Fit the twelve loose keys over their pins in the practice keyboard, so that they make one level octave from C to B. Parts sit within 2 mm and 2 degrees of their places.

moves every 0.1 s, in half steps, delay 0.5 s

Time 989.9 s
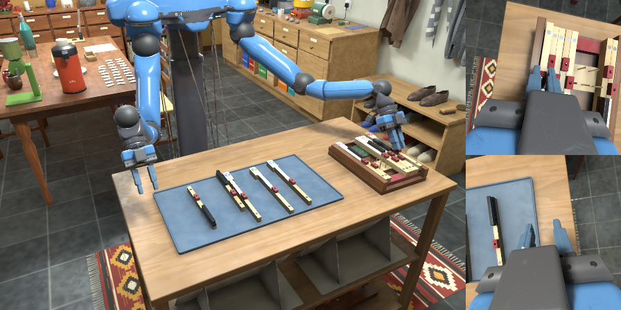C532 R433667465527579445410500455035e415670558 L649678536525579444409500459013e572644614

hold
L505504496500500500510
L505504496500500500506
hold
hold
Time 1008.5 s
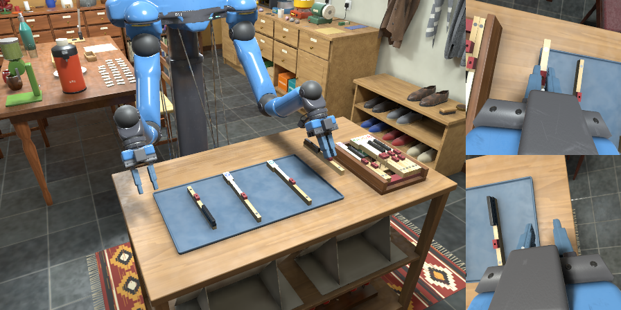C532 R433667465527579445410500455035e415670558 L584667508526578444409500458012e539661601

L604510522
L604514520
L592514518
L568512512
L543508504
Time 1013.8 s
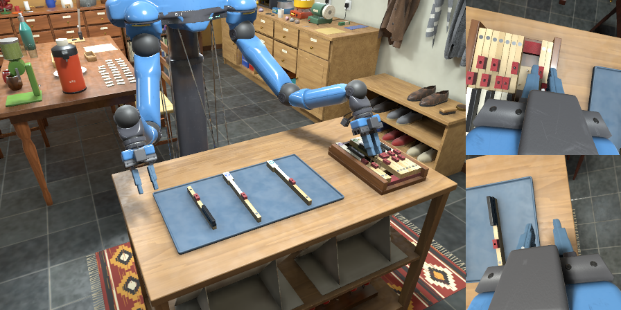C532 R433667465527579445410500456035e415670558 L614671516525579444409500459031e552656604

L407504475
L405506476
L404512478
L406520477
L406528477502500501500
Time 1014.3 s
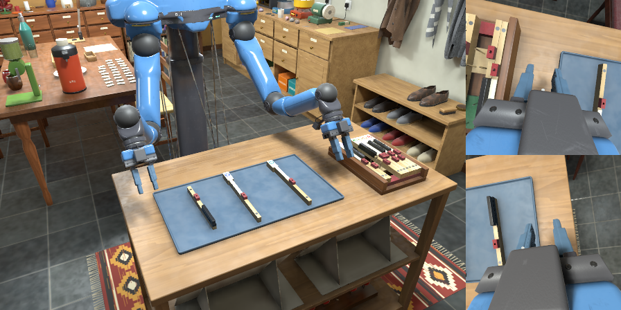C532 R433667465527579445410500456035e415670558 L587671510525579444409500459034e538663603

L414528479
L437522483
L463514488
L486508493
L497506496
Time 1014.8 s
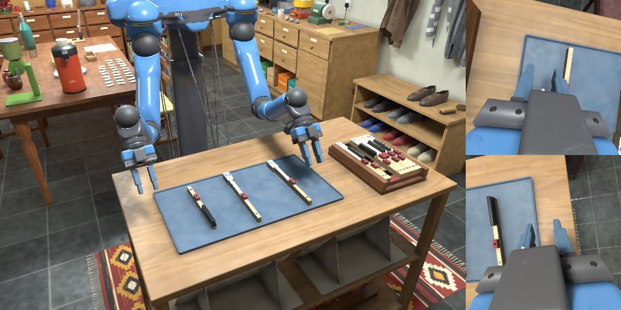C532 R433667465527579445410500456035e415670558 L560674505525579445409500459034e525667602

hold
hold
hold
hold
L500502496
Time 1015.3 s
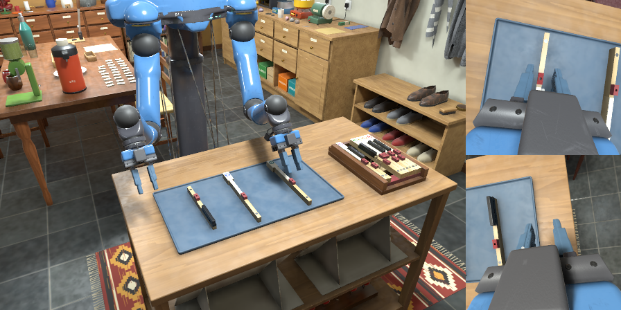C532 R433667465527579445410500456035e415670558 L548677502525580445409500459034e521668602

hold
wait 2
L502516496
L501528498
L503538499
L503544499
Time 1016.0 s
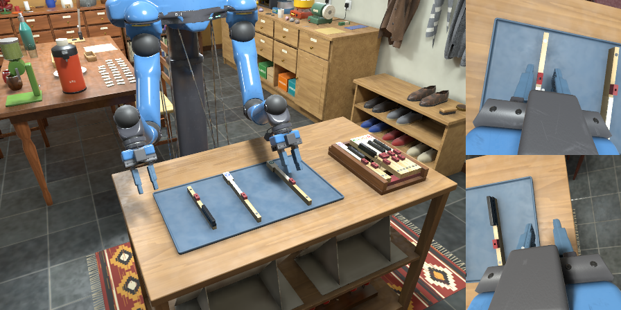C532 R433667465527579445410500456035e415670558 L547677502525580445409500459034e520667602

L502538496
L502526496
L501516498
hold
hold
L500504496500500500466
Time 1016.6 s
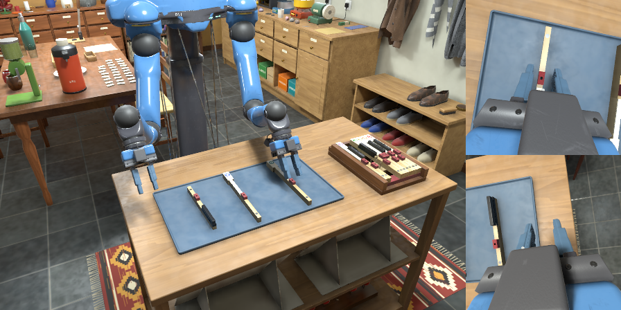C532 R433667465527579445410500456035e415670558 L548685503525580445409500459034e520670605

hold
L502504496
hold
hold
hold
hold
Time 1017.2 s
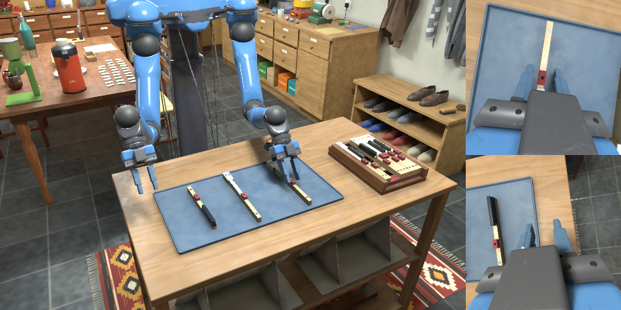C532 R433667465527579445410500456035e415670558 L547687502525580445409500459034e520670606

hold
L502502496
L502490496
L500472496
L500456496
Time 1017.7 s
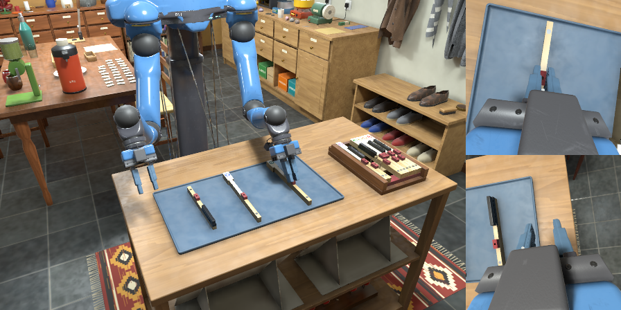C532 R433667465527579445410500456035e415670558 L548687503525580445409500459011e520670606

L505446498
L525442504
L550444512
L578456519
L595472524
L604486526
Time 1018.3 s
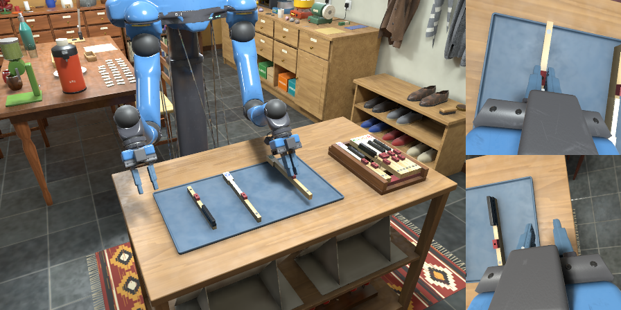C532 R433667465527579445410500456035e415670558 L548678503525580445409500459011e521668603

L605498527
L603504528
L603504528
L603502528
L603504528
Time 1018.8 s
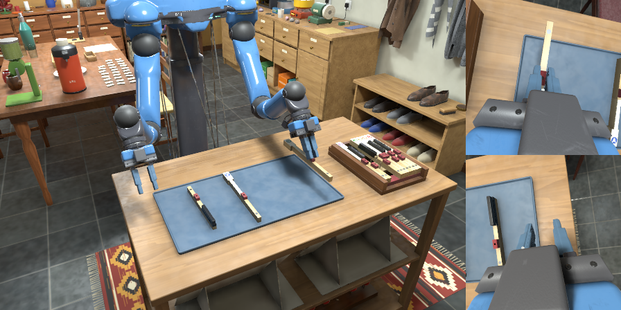C532 R433667465527579445410500455035e415670558 L566667508525580445409500459011e529665601

L604506526
L604508526
L603512528
L598514528501500498500
L579512520
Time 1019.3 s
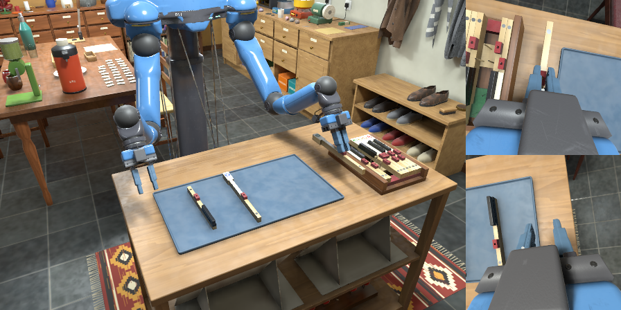C532 R433667465527579445410500455035e415670558 L598667517525580445409500459011e546661605

L554510512
L529506506500500500500
hold
hold
hold
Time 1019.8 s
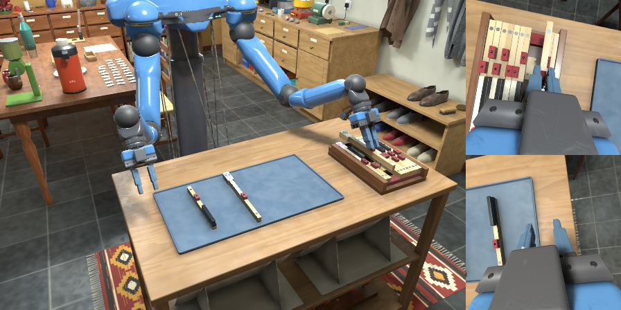C532 R433667465527579445410500455035e415670558 L624669525525580445409500459011e559654608

L503506495
L503510495
L503512495498502499500
L503512495
L505510496
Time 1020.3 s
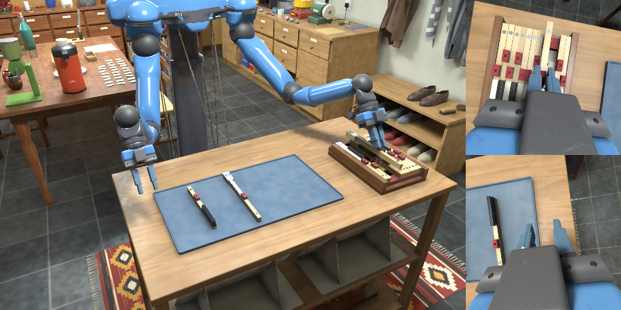C532 R433667465527579445410500456035e415670558 L627669526525580445409500459011e561653609

L502510496
L502512496
L502514496
L501516498
L502516496
